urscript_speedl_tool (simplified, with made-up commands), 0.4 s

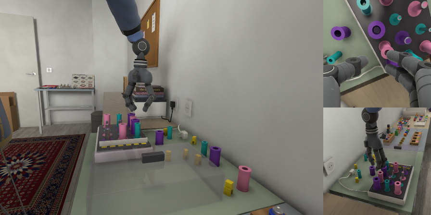R -98 147 775, -2 100 1, -98 -2 21, 33, tips 0 -29 176, 15 27 178, -15 27 178. Base. Camera 301, 1 18 98, 100 -4 0

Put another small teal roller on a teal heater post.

speedl(in_tool([-0.061, -0.200, 0.057, 0.02, 0.00, 0.00]), a=5)
rq_move(199)
set_thumb([0.000, 0.000, 0.000])
set_index([0.000, 0.000, 0.000])
set_middle([0.000, 0.000, 0.000])
set_base([0.000, 0.000, 0.000])
